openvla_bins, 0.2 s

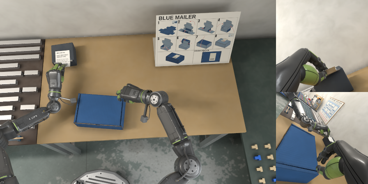R -71 35 1218, -32 20 93, -87 -45 -20, 8, tips 15 35 124, 24 58 125, 6 59 125, -10 41 66, -22 39 60. L -397 -133 1329, 10 -67 73, 9 74 67, 0, tips 15 -41 123, 23 -51 125, 6 -53 124, -9 -41 57, -21 -40 52. Base. Camera 1290, 0 -35 -94

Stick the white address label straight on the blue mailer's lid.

128 128 128 128 128 128 22 128 128 128 128 128 128 128 128 128 128 128 128 128 128 128 130 134 110 128 128 128 0 128 129 128 128 128 128 128 128 128 127 127 128 128 127 127 128 128 128
